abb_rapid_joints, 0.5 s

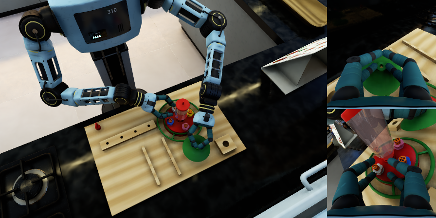R joints 23 18 -57 108 -154 39 -56, 445 131 74, 46 78 -43, 64 -63 -45, 25, tips 19 -21 131, 19 21 131, -19 21 131, -19 -21 131. L joints 58 51 -75 87 -93 15 -109, 650 154 103, 69 -58 -42, -64 -77 -1, 0, tips 18 9 128, 19 -5 126, -19 -17 131, -19 17 130. Torso joints 794. Base. Camera 805 -78 880, -41 20 -89, 42 91 1
T_ROB_R: MoveAbsJ [23.1,18.5,-57.5,107.9,-153.7,39.2,-56.3], vmax, fine, tool0;
T_ROB_R: g_MoveTo 25.4;
T_ROB_R: Set_thumb [18.6,-20.7,131.3];
T_ROB_R: Set_index [18.6,20.9,131.3];
T_ROB_R: Set_middle [-18.6,20.8,131.0];
T_ROB_R: Set_ring [-18.6,-21.2,131.0];
T_ROB_L: MoveAbsJ [57.7,50.7,-74.6,86.8,-92.8,14.6,-108.6], vmax, fine, tool0;
T_ROB_L: g_MoveTo 0.0;
T_ROB_L: Set_thumb [18.3,8.7,127.7];
T_ROB_L: Set_index [18.6,-5.2,126.3];
T_ROB_L: Set_middle [-18.6,-16.9,130.6];
T_ROB_L: Set_ring [-18.6,17.2,130.1];
Set_torso [794.4];
Set_base [0.0,0.0,0.0];

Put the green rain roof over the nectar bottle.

T_ROB_R: MoveAbsJ [23.1,18.4,-57.6,107.0,-153.4,39.0,-56.4], vmax, fine, tool0;
T_ROB_R: g_MoveTo 25.6;
T_ROB_R: Set_index [18.6,21.1,131.5];
T_ROB_R: Set_middle [-18.6,40.2,133.4];
T_ROB_R: Set_ring [-18.6,-21.5,131.2];
T_ROB_L: MoveAbsJ [61.7,69.5,-64.3,104.5,-75.1,29.1,-117.1], vmax, fine, tool0;
T_ROB_L: Set_thumb [18.3,7.9,126.7];
T_ROB_L: Set_index [18.6,-2.7,125.1];
T_ROB_L: Set_middle [-18.6,-1.6,124.7];
T_ROB_L: Set_ring [-18.6,3.3,124.7];
Set_base [-0.1,0.0,0.0];
